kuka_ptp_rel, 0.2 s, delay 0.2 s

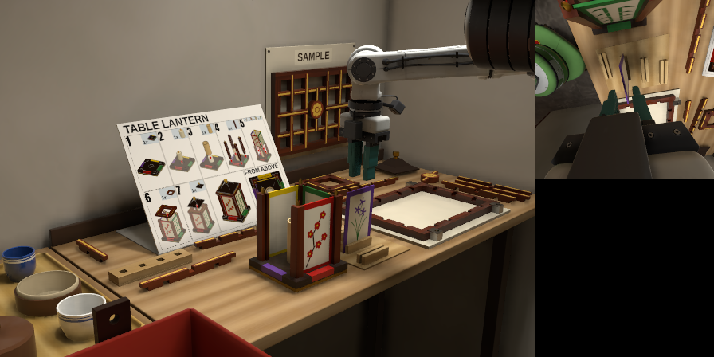R joints 120 82 -100 113 79 -84 -55, 497 -467 178, 0 0 -100, 76 -65 0, 28. Torso joints 516. Base. Camera 529 757 511, 13 -95 -28, -99 -14 0

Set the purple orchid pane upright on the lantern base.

PTP_REL {A1 -0.60, A2 -1.40, A3 -1.36, A4 -1.13, A5 -1.71, A6 0.88, A7 -0.38}
